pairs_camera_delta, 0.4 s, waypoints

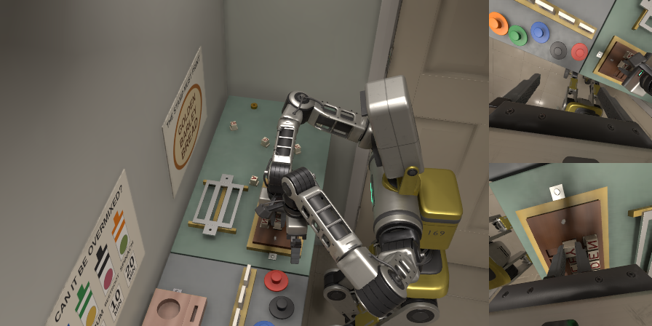R 101 177 1690, 2 70 72, -98 -14 16, 19. L 125 192 1406, 2 70 71, 4 -71 70, 110. Base. Camera 1382, -2 -70 -71

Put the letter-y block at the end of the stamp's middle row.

R: position x=+0 y=+8 z=+8 rotation rx=+0.0 ry=+0.0 rz=+0.1 grip=-19 | L: position x=+0 y=+0 z=+0 | base forward=+0 left=+0 turn_left=+0.0
